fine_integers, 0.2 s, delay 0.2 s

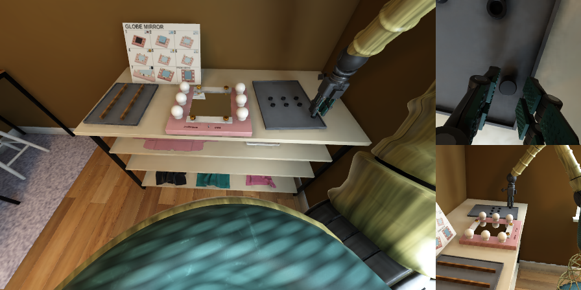R 507 -651 52, 0 1 -100, -34 -94 -1, 32. Base. Head -19 52. Camera 121 -25 521, 58 -20 -79, -33 -95 0
50688,-65145,5201,-30897,5392,-2,3235,0,0,0,-3332,9127

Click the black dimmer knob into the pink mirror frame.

50800,-65102,3361,-30906,5399,-47,3236,-8,0,-3,-3317,9127
